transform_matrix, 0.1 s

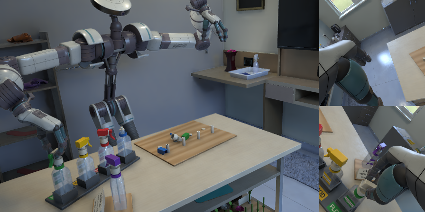R 662 -722 216, 3 2 -100, 87 50 3, 15, tips 20 39 153, 35 74 155, 8 74 156. L 544 365 468, 0 0 -100, -100 0 0, 119, tips 21 14 152, 30 -130 154, 6 -130 154. Base. Camera 1637 -1059 656, -72 63 -31, 68 73 -9
right matrix: -0.500 0.865 0.026 0.662 0.866 0.500 0.018 -0.722 0.002 0.031 -1.000 0.216; gripper: 0.015; thumb: 0.020 0.039 0.153; index: 0.035 0.074 0.155; middle: 0.008 0.074 0.156
left matrix: 0.000 -1.000 -0.002 0.544 -1.000 0.000 -0.001 0.365 0.001 0.002 -1.000 0.468; gripper: 0.119; thumb: 0.021 0.014 0.152; index: 0.030 -0.130 0.154; middle: 0.006 -0.130 0.154
base: 0.000 0.000 0.000

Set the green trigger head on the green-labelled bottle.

right matrix: -0.501 0.865 0.009 0.676 0.866 0.501 0.010 -0.722 0.004 0.013 -1.000 0.228; gripper: 0.023; thumb: 0.021 0.034 0.153; index: 0.035 0.080 0.154; middle: 0.007 0.080 0.155
